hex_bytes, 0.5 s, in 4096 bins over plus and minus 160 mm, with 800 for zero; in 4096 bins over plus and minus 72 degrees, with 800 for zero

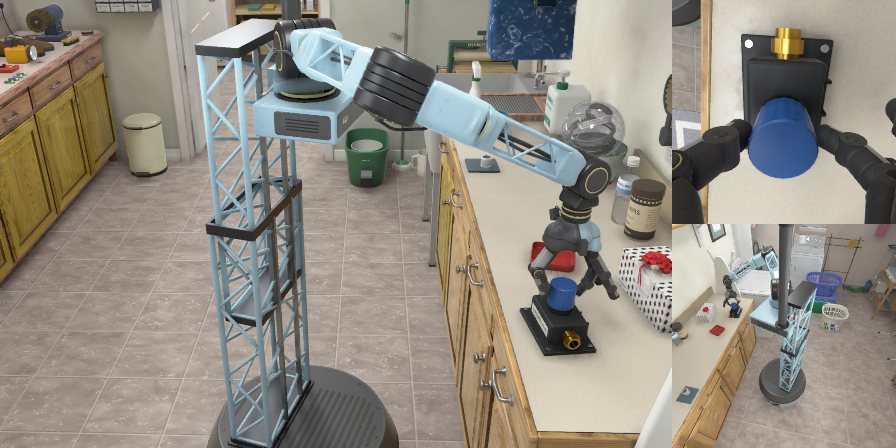R 485 845 1276, 0 100 1, 100 0 9, 53, tips 0 -40 176, 30 96 176, 0 37 178, -30 103 174. Base. Camera 962, -1 47 88, 100 2 0

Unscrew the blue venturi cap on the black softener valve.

7F78067FE7FE7F7B1791D8007AD8038008D578380085580380087F7A7800800800
